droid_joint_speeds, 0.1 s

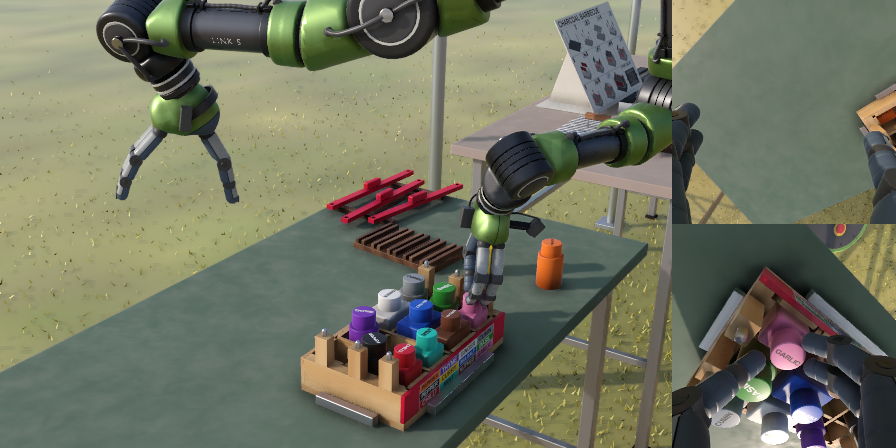R joints -44 -17 108 -38 -100 -64, 330 -82 886, 14 8 -99, -31 95 3, 30, tips 0 -24 145, 12 23 147, -12 23 146. L joints -8 61 30 20 -115 32, 736 89 1092, 17 -2 -99, -92 -36 -15, 126, tips 0 75 145, 12 -74 147, -12 -74 147. Torso joints 769. Base. Camera 310 1200 1529, 17 -91 -39, -98 -18 -1

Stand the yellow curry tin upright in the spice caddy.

[0.51, -0.18, 0.35, -0.02, -0.28, -0.09, 0.65, 0.000, 0.000, 0.000, 0.000, 0.000, 0.000, 0.000, 0.000, 0.000, 0.00, 0.00, 0.00, 0.00, 0.00, 0.00, 0.00, 0.000, 0.000, 0.000, 0.000, 0.000, 0.000, 0.000, 0.000, 0.000, 0.000, 0.000, 0.000, 0.00]
